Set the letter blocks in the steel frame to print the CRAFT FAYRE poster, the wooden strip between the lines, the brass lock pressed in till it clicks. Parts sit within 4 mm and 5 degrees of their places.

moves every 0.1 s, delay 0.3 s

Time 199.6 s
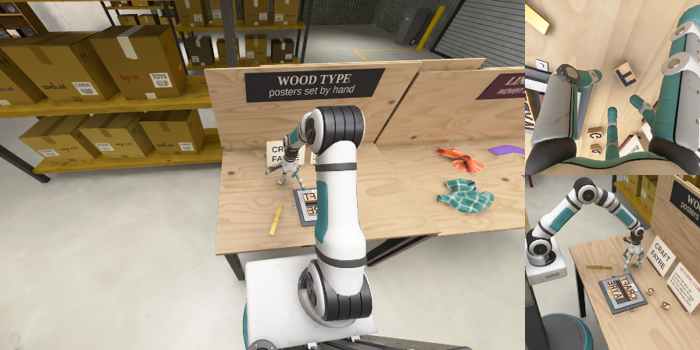C550 R532688404501600500552500586061t500461647i610465632m523531647r477531647l387463629e537557329

R501502500
hold
hold
hold
hold
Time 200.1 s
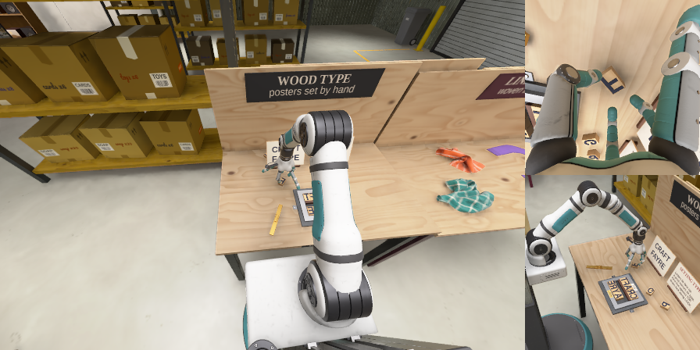C550 R528692409500600500555500584061t500461647i610465632m523531647r477531647l387463629e535561333

hold
R502499499
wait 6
R501501499
R500505499
R500511500501501500500
R500515500
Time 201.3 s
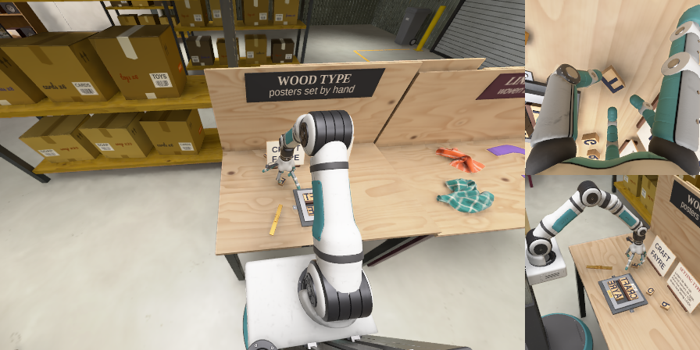C550 R529692409500600500554500584061t500461647i610465632m523531647r477531647l387463629e536561333

R501515499
R501512499
R501507499
R501503499
hold
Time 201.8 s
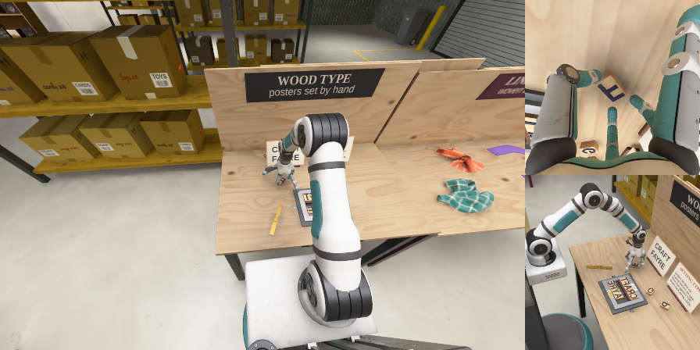C550 R529698409500600500555500583061t500461647i610465632m523531647r477531647l387463629e535564335

hold
R501499499t500503500i503499497m498498500r502498500
Rt500506500m496495500r504495500
Rt500509500r506492500
Rt500506500m496495500r504495500
Rt500501499m498497499r501499499
Rt500504498i501499498m497496498r503497498l501501502
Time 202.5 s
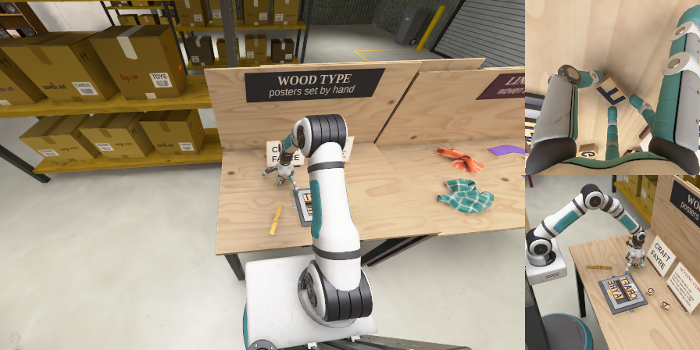C550 R529700409500600501555499583057t500464647i610465632m521529647r479529647l387463629e535565336

Rt500505498i499500500r503496498l503501503
R501496499i498500501l505502504
R501491499i499500501m498497499r502497499l506502505
R502483499l506502505
R503477497500499500500
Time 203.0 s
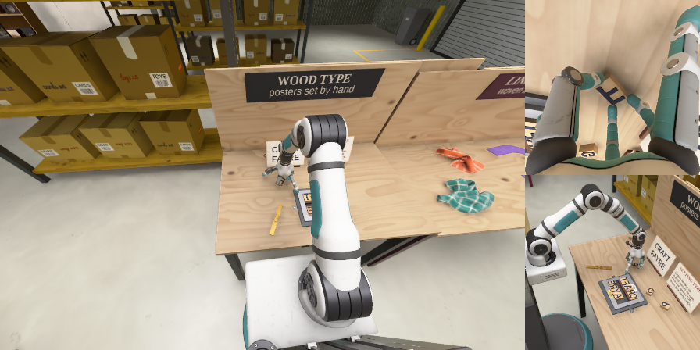C550 R529700409500600501555499583050t500467647i608465633m519527647r481527647l388464630e535565336

R510475493500497500500i501500499l505502504
R519477487500495500500
R531484480500492500500
R540491473499489500500i498501501
R547496468499487500500
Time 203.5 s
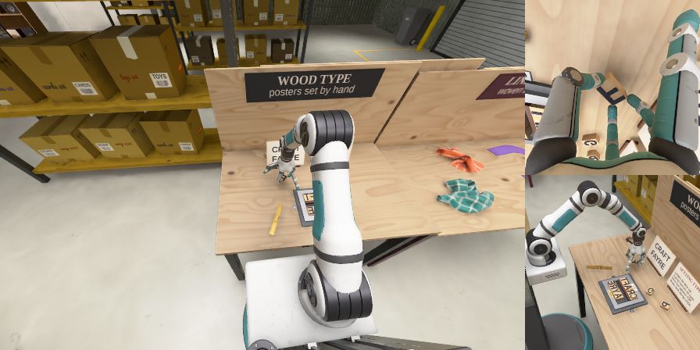C550 R531691408500600501553499585050t500467647i607465635m519527647r481527647l396466636e537560332

R551498466500486500500i497501502
R552499465500486500500i497501502
R552499465500486500500
R552499465500486499500
R552499465499485499500
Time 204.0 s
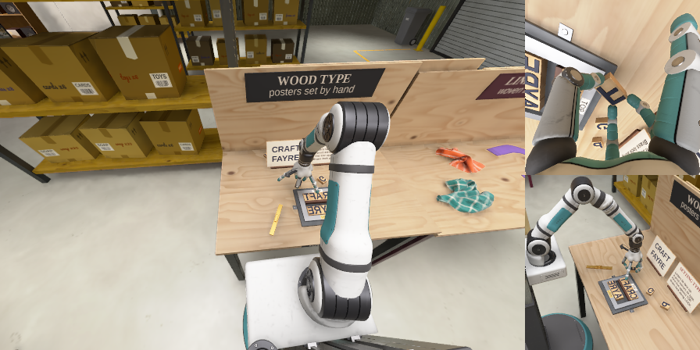C550 R552687393500600501535500594050t500467647i604466636m519527647r481527647l398467638e546550323

R551499465499485499500
R550500466500486500500
R544502470500488500500
R537504475500490499500
R525504483500493499500
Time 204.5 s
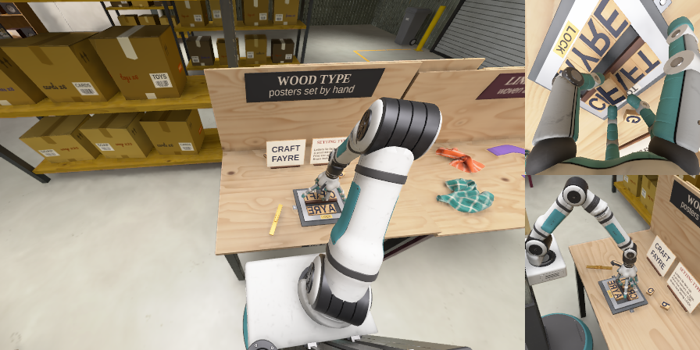C550 R580687375500600500508500600050t500467647i602467638m519527647r481527647l398467638e559545314

R514504489499496499500
R505503495
R501502499
hold
R500499499
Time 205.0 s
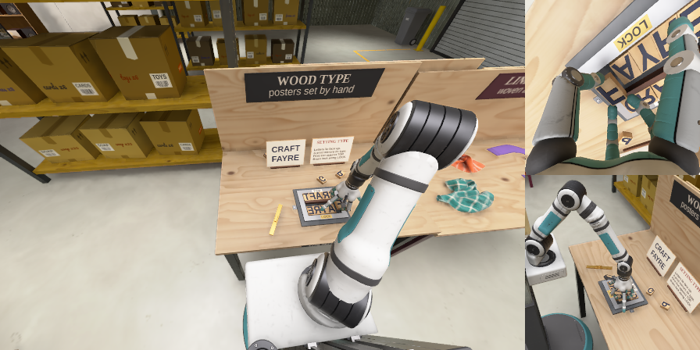C550 R597689363499600500492500600050t500467647i602467638m519527647r481527647l398467638e567545310

hold
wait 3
R499499499
hold
R499500499
hold
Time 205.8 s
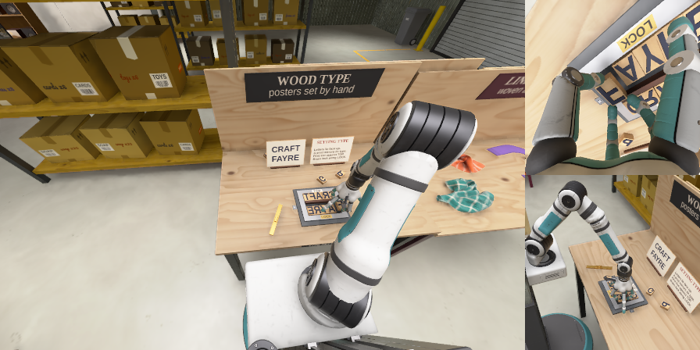C550 R597689363500600500492500600050t500467647i602467638m519527647r481527647l398467638e567545310

hold
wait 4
R500501499
R500503499
R500506499
R499508499
